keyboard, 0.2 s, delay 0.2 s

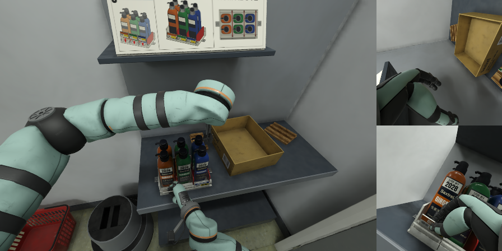R -61 565 252, -47 77 44, -16 -56 81, 0, tips 13 32 104, 18 43 105, 4 43 106. L 70 268 395, -36 61 71, -88 2 -47, 63, tips 13 -2 105, 17 -78 105, 3 -77 105. Base. Head -11 38. Camera 1438, 1 67 75, 100 -1 0

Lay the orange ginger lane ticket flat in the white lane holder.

R> a1 r4 s2 k3
